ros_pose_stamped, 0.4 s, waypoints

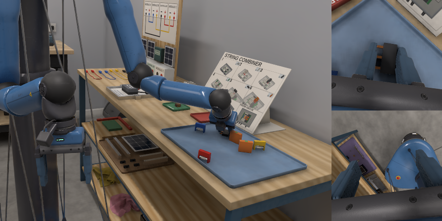R 359 -268 54, 11 -2 -99, -79 -61 -8, 94. L 523 391 24, -7 70 -71, 99 10 0, 34. Base. Camera 888 -737 472, -47 82 -32, 85 52 8
right_pose: {position: {x: 0.3590, y: -0.2684, z: 0.0537}, orientation: {x: -0.894, y: 0.444, z: -0.055, w: 0.015}}
right_gripper: {position: 0.0940}
left_pose: {position: {x: 0.5227, y: 0.3905, z: 0.0236}, orientation: {x: -0.619, y: -0.685, z: -0.256, w: 0.285}}
left_gripper: {position: 0.0342}
base: {forward: 0.0000, left: 0.0000, turn_left: 0.000}

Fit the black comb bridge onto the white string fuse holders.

right_pose: {position: {x: 0.3585, y: -0.2685, z: 0.0549}, orientation: {x: -0.894, y: 0.443, z: -0.055, w: 0.015}}
left_pose: {position: {x: 0.5210, y: 0.3895, z: 0.0296}, orientation: {x: -0.613, y: -0.691, z: -0.262, w: 0.280}}
left_gripper: {position: 0.0227}
